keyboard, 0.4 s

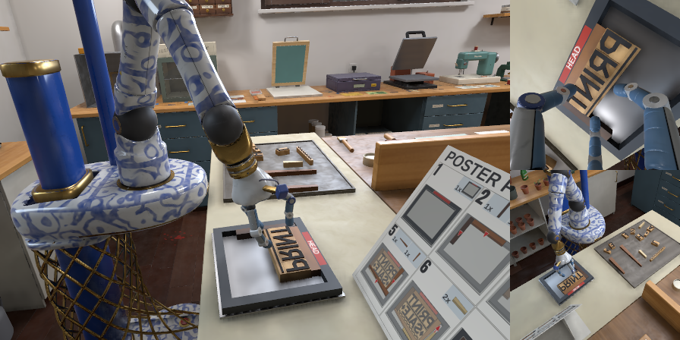R 20 385 591, 34 94 5, -92 34 -20, 64, tips 0 -40 147, 34 20 147, -35 20 147. Base. Camera 452, -2 39 92, 100 4 0

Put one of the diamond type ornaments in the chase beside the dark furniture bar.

> a7 r8 w97 k4 q10 j5 x1
